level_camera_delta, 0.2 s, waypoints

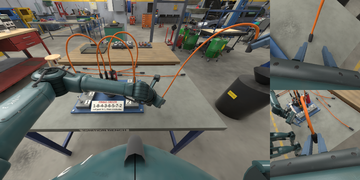R 443 103 358, -69 66 30, 40 0 92, 15. L 133 381 330, 54 72 44, 62 0 -78, 44. Base. Head 0 43. Camera 465, 0 68 73, 100 0 0

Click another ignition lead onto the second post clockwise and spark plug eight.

R500500500500500500485 L510510520500500500495 B499500500 E500500
